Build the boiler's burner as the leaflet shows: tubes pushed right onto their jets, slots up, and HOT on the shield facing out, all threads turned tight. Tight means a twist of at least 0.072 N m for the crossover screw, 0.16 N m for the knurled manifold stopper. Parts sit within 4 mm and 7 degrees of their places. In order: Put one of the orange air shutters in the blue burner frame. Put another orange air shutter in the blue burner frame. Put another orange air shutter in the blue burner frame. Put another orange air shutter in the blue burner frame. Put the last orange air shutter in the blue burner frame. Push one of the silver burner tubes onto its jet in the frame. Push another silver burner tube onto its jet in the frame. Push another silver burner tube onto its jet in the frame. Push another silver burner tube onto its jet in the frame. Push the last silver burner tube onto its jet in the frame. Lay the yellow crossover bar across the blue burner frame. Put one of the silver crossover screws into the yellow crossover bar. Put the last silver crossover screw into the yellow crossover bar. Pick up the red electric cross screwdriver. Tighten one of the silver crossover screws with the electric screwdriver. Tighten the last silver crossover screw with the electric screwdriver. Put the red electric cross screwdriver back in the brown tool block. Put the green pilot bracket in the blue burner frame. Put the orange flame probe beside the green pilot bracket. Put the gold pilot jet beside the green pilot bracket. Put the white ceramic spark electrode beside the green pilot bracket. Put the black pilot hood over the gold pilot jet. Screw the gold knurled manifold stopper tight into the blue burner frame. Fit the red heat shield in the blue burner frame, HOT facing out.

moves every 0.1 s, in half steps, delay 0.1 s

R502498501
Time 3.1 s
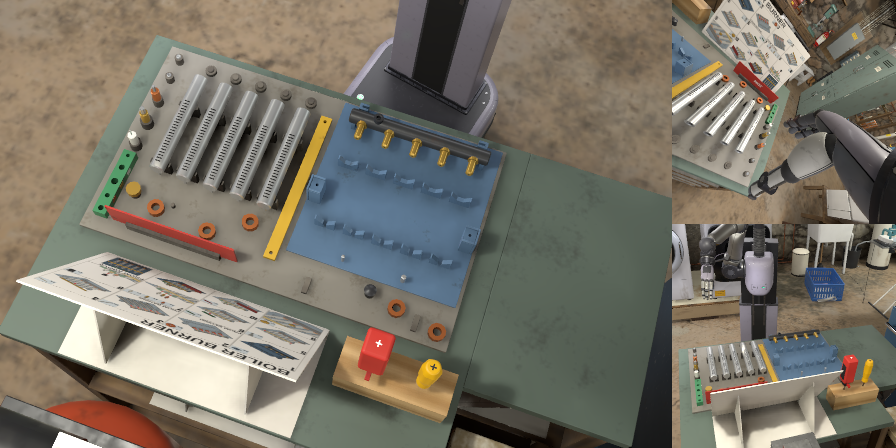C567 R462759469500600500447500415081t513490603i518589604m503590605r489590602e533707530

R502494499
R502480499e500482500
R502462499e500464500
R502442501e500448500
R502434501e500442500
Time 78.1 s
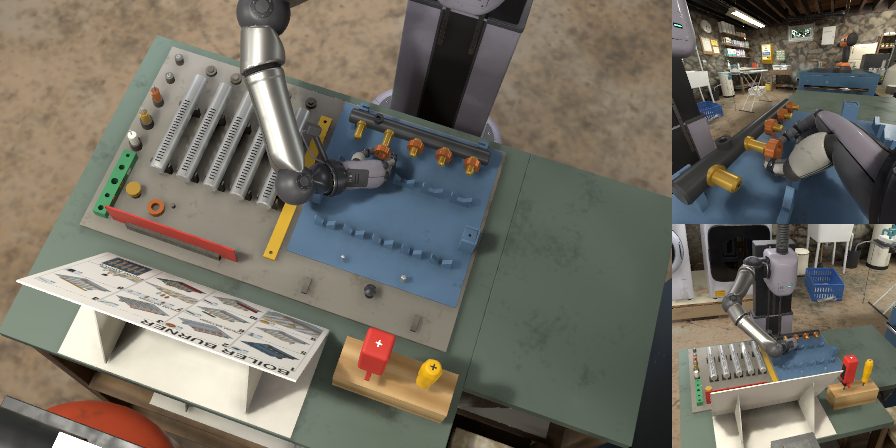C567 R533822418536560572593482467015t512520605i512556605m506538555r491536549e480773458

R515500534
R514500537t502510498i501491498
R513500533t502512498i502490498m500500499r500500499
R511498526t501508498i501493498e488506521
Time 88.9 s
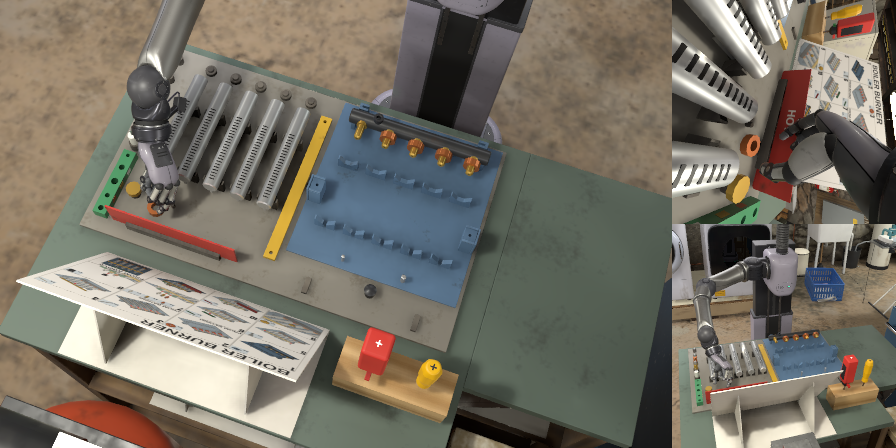C567 R431819392457585469559500419027t513512605i512566606m505536562r491534555e465762489

hold
hold
hold
hold
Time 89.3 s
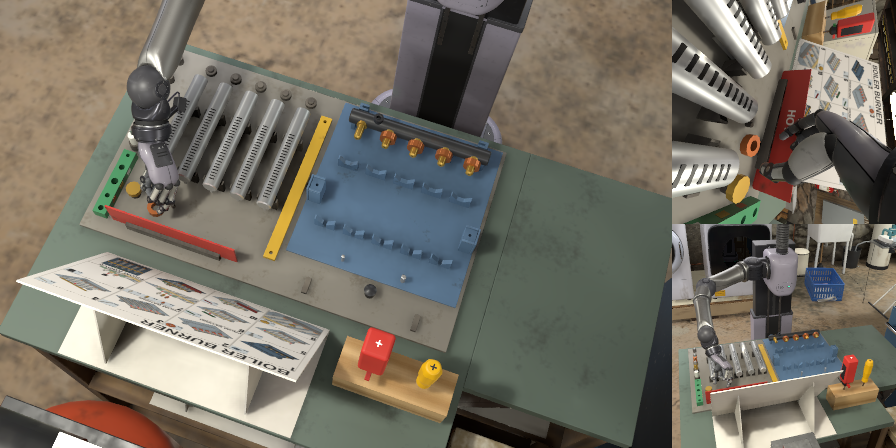C567 R431819392457585469559500419027t513512605i512566606m505536562r491534555e465762489

hold
hold
hold
hold
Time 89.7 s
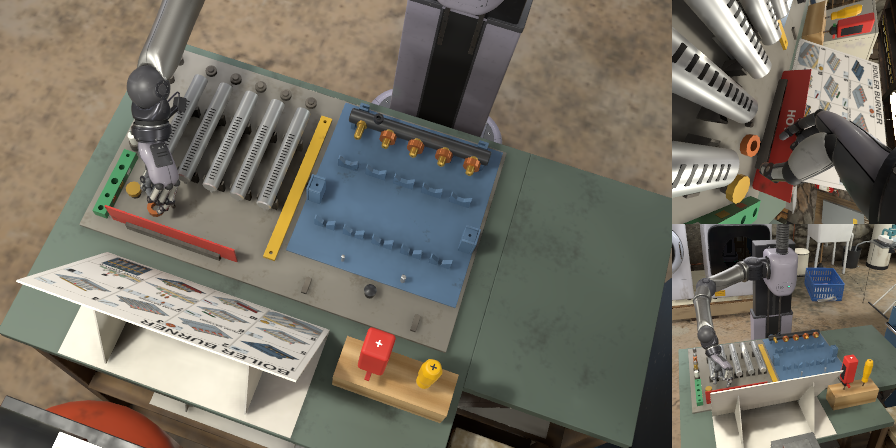C567 R431819392457585469559500419027t513512605i512566606m505536562r491534555e465762489

hold
R502506501
R502518501
R502536501
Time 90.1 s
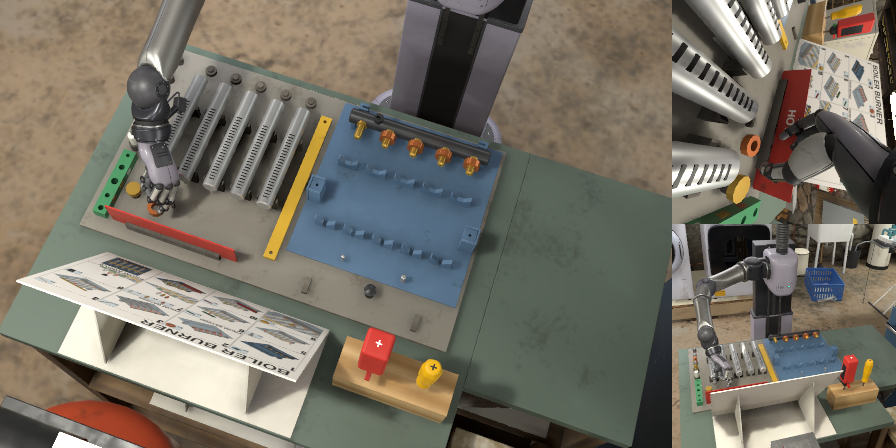C567 R431820392457585469559500419027t513512605i512566606m505536562r491534555e465763488

R501548502
R502548501
R503540503
hold
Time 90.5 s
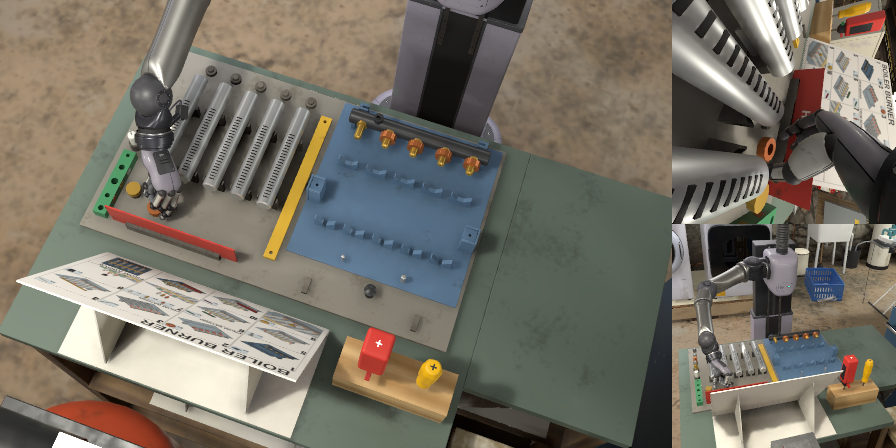C567 R431827392457585469559500419027t513512605i512566606m505536562r491534555e465766487

R504510501
hold
hold
hold
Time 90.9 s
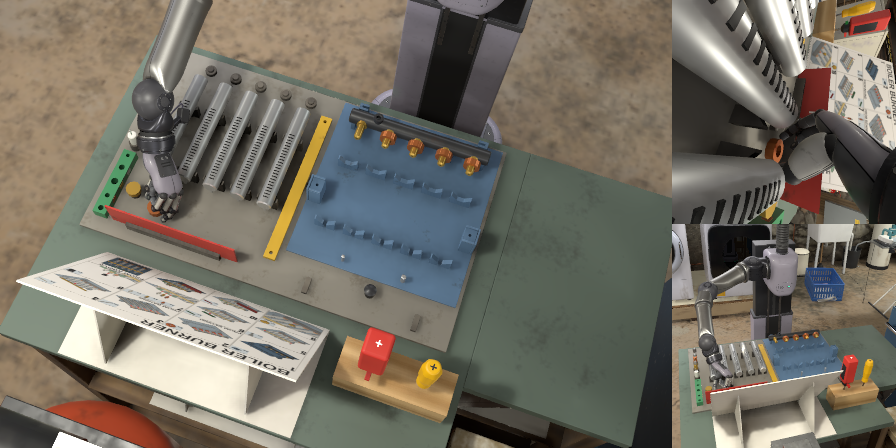C567 R431829392457585469559500419027t513512605i512566606m505536562r491534555e466766486

hold
hold
hold
hold
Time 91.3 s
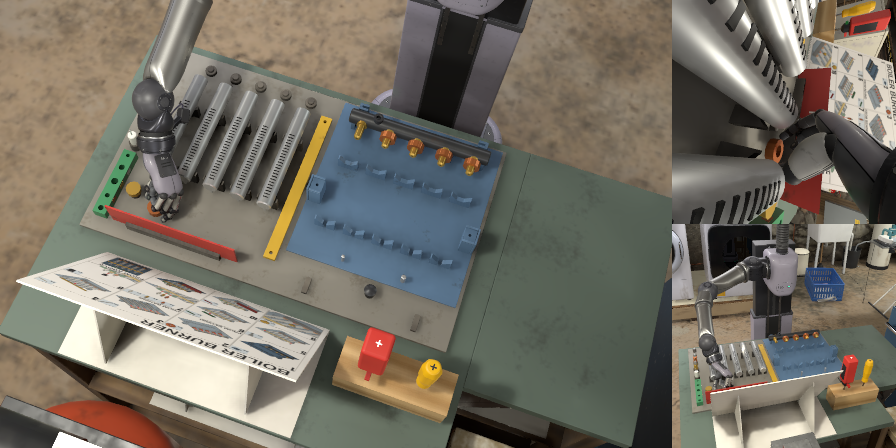C567 R431829392457585469559500419027t513512605i512566606m505536562r491534555e466766486

hold
hold
hold
Rt500503500i500496500
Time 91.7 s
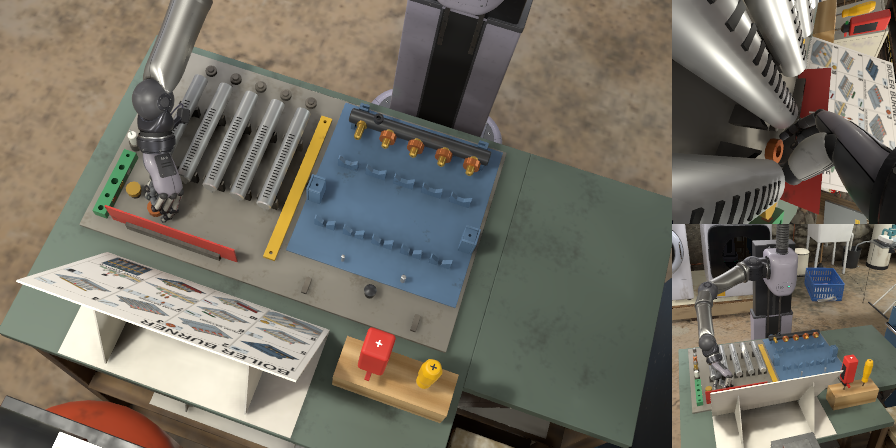C567 R431829392457585469559500419027t513512605i512566606m505536562r491534555e466766486

Rt500506500i500494500
Ri500494500
Rt500505500i500492500
Rt500504500i500492500
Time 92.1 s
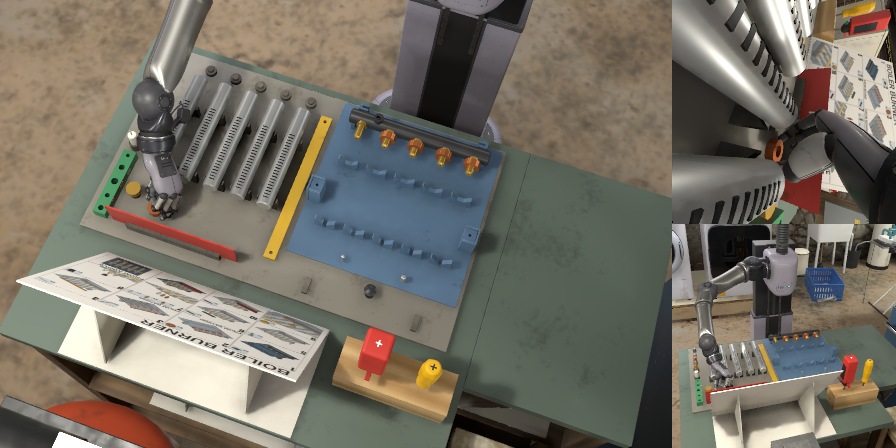C567 R431829392457585469559500419019t512517605i512560606m505536562r491534555e466766486

Rt500504500i500492499
Rt500501500i500496499
Rt500506499i501492498
Rt501511497i502487496m500500498r500500498
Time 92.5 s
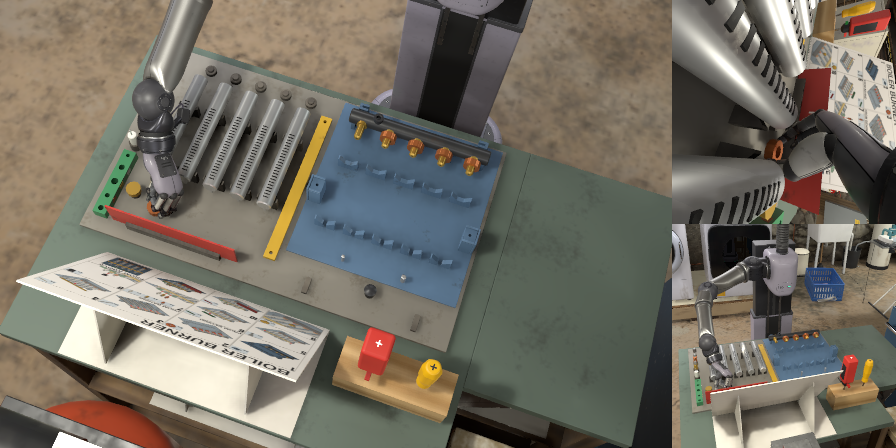C567 R431829392457585469559500419016t512518605i512556606m505536562r491534555e466766486

Rt502516496i503484495m500500497
Rr500500497
R502494501t501512498i501489497m500500497
R502488501t501511498i501489497r500500498
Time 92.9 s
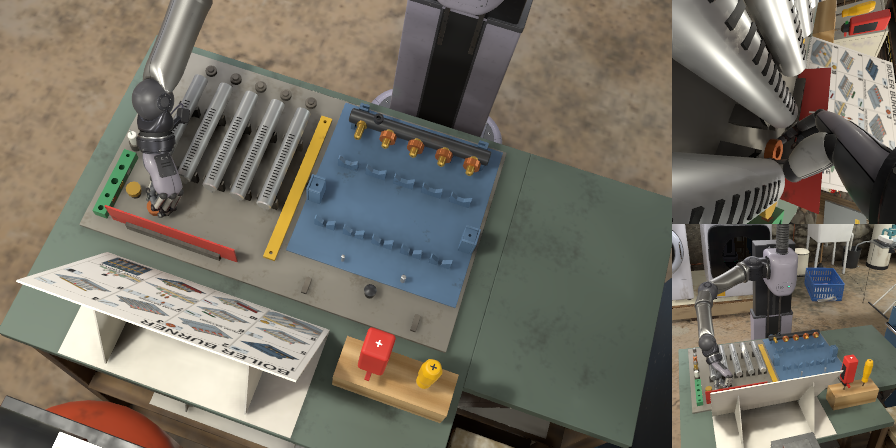C567 R431829392457585469559500419015t513519604i513555605m505537559r491534552e466766486

R502470501t501509498i501491498m500500497r500500498
R502452501t501508498i501493498r500500498
R506430502502500501500m500500497r500500498
R513414504505498497500i501492498r500501498
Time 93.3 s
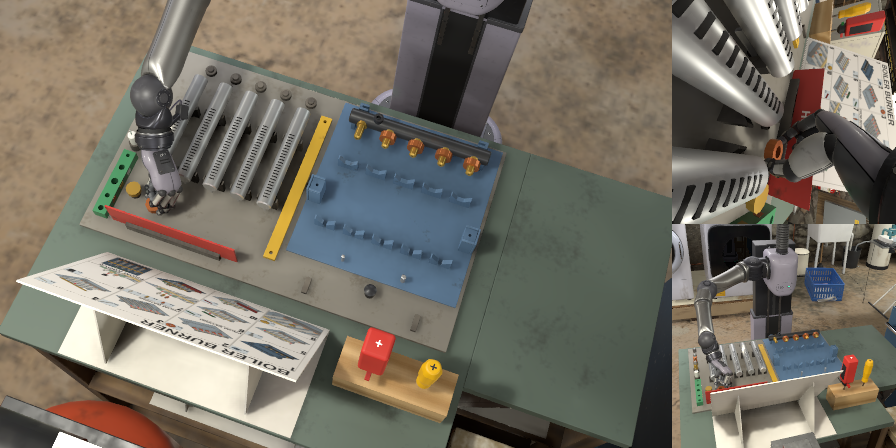C567 R431823392457585469559500419015t513519604i512555605m505537556r491534550e465763488

R536414511512494489500t500507499m500501499
R561422518523488480500
R595444530534480468500
R624464538548474458500t501509498i502491498r500501500e501482488
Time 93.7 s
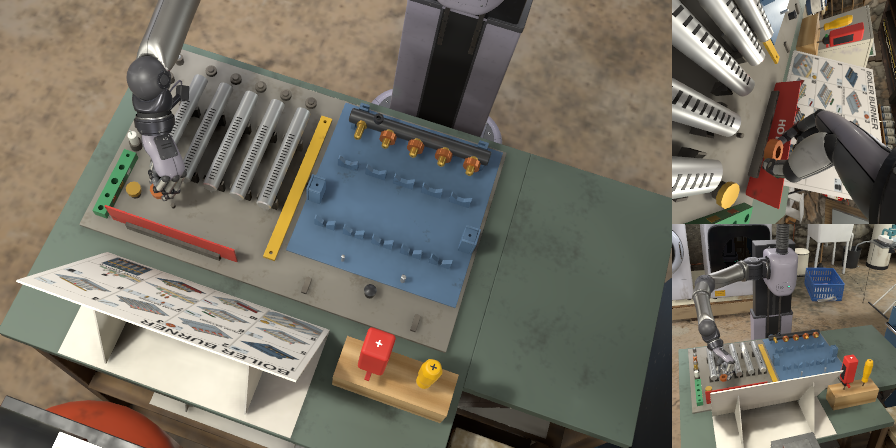C567 R439811395466591475563502422016t513518604i512555605m505537555r491535549e464757490

R647482545556470450500t501511498i502489498m500500499r500501499e507490477
R661490547561466447500t501513498i502488497e507496462
R667494549562464445500t501514497i501486496r500501499e509502455
R669498549562464443500t501515496i502485495m500500499r500501499
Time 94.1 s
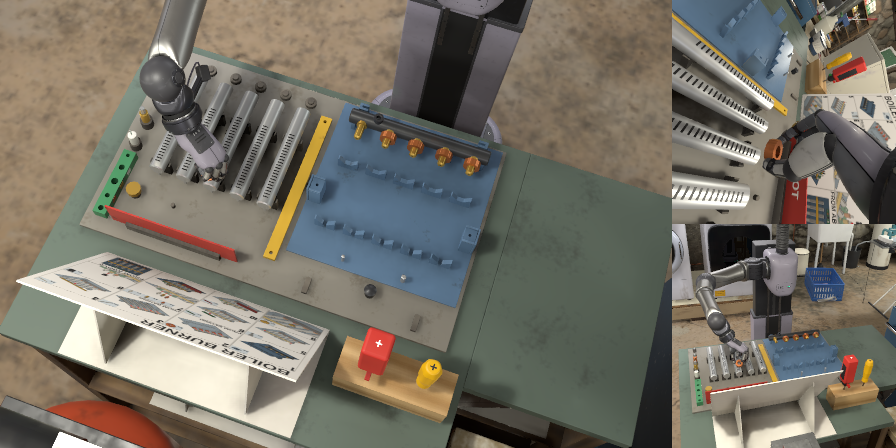C567 R464809403495600502576505436015t513519605i513555606m505537554r491536548e465756486

R669500549563464441500i502484495
R669502549563466441500t501515496
R671504550563466441500
R671506550562466443500
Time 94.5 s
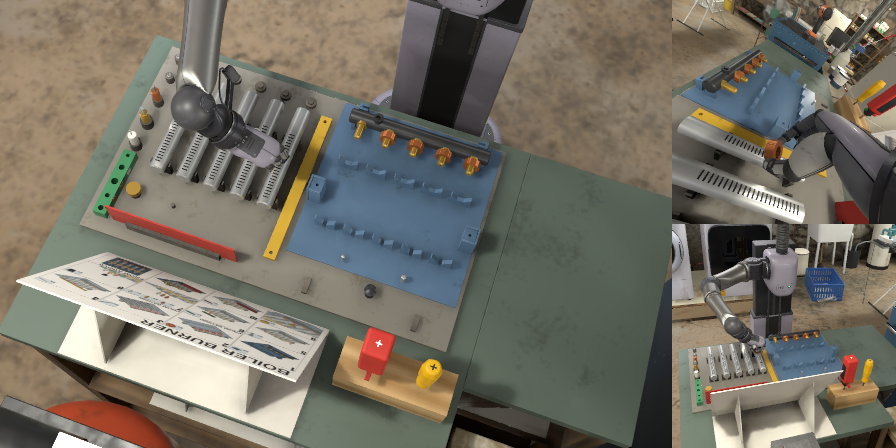C567 R491809411522591536588498452015t513519604i512555606m505537553r491536547e467758477

R659514547559466447500e532548432
R642526542553470453500
R609542532540478464500
R577556522528486475500t501513497i502487496
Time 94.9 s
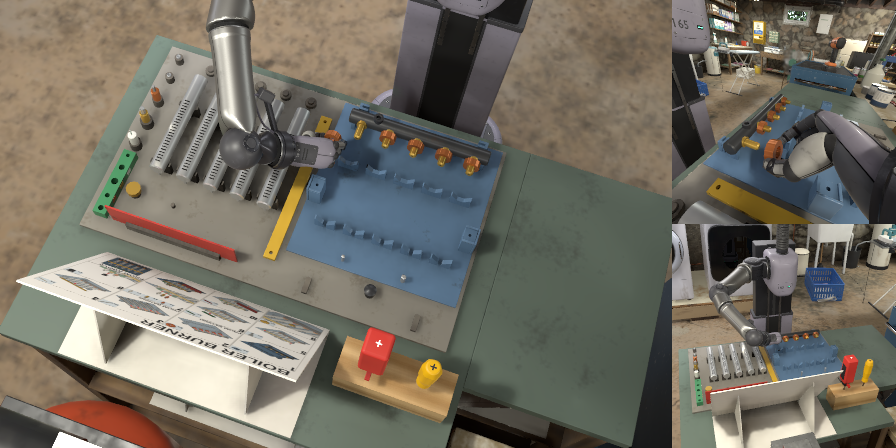C567 R515812419535568565593486465015t513519604i512555606m505537553r491536547e472766467

R546556513515492486500t501509498i502491497
R523548507t500507499i501493498
R510532503m500500501r500499501
Rt501508499
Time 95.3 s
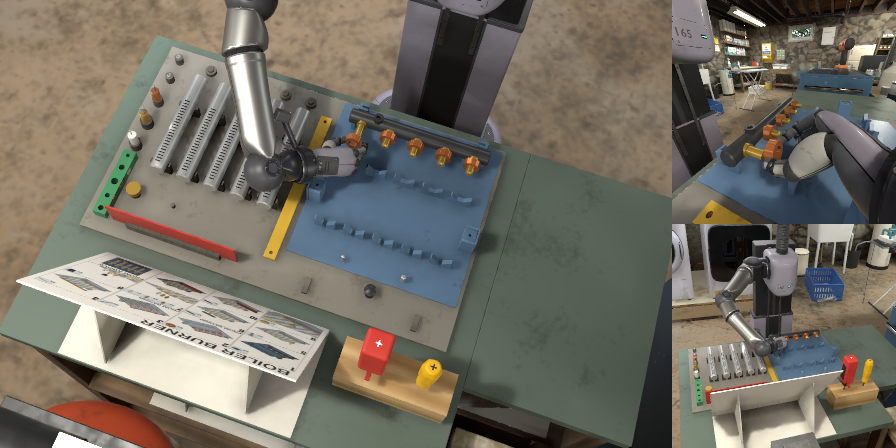C567 R520820420536561570593482467016t512518604i513555606m505537553r491536547e476771463

R504506501500500500500
hold
hold
hold
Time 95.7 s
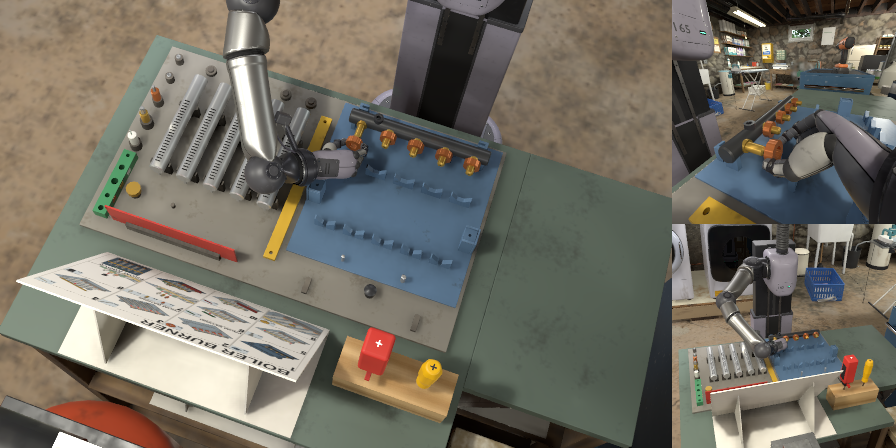C567 R520821421536561570593482467016t513518605i512555606m505537554r491535548e476771463

hold
hold
hold
hold
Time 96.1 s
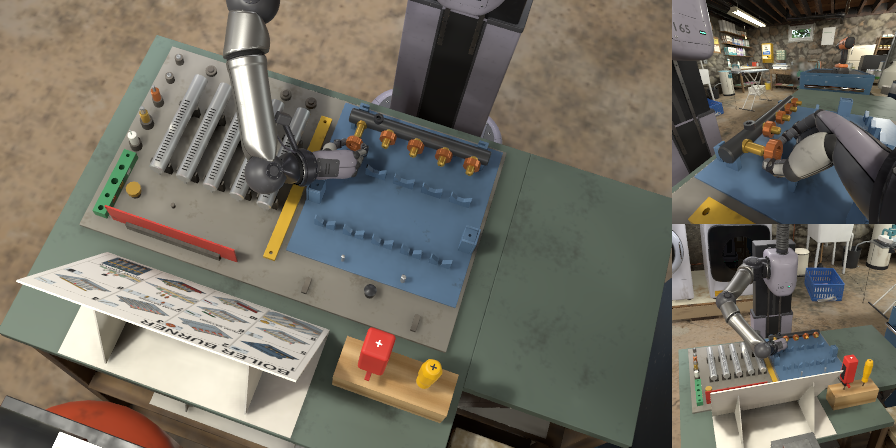C567 R520821421536561570593482467016t513518605i512555606m505537554r491535548e476771463

hold
hold
hold
hold
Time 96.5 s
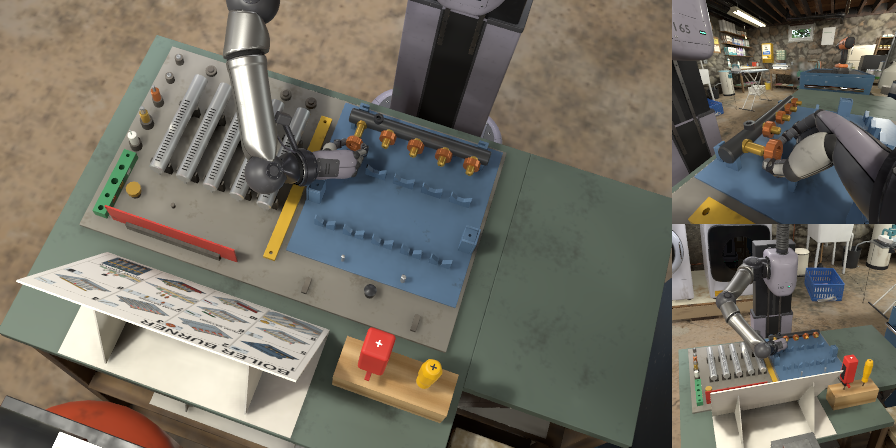C567 R520820420536561570593482467016t513518605i512555606m505537554r491535548e476771463

hold
hold
hold
hold
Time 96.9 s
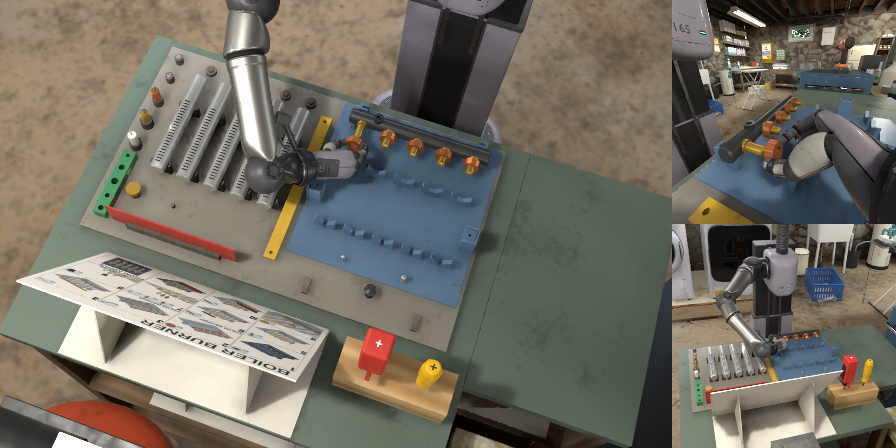C567 R520820420536561570593482467016t513518605i512555606m505537554r491535548e476771463

hold
hold
hold
hold
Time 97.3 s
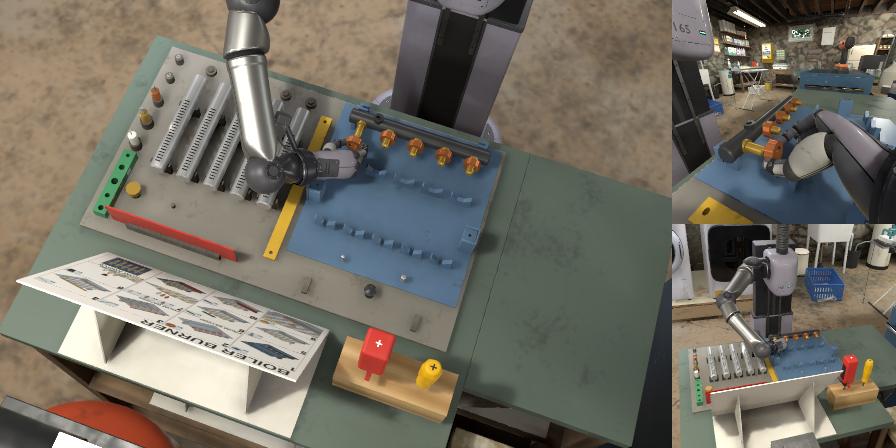C567 R520820421536561570593482467016t513518605i512555606m505537554r491535548e476771463

hold
hold
hold
hold
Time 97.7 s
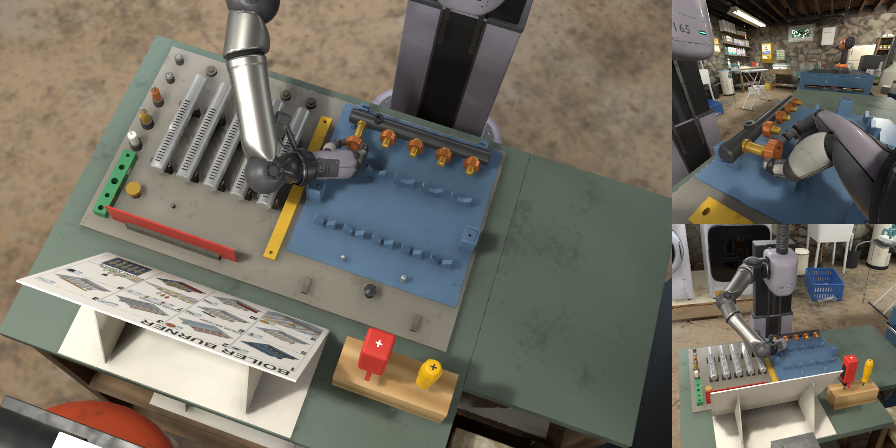C567 R520820421536561570593482467016t513518605i512555606m505537554r491535548e476771463

hold
R503502503
R503506505
R504508509
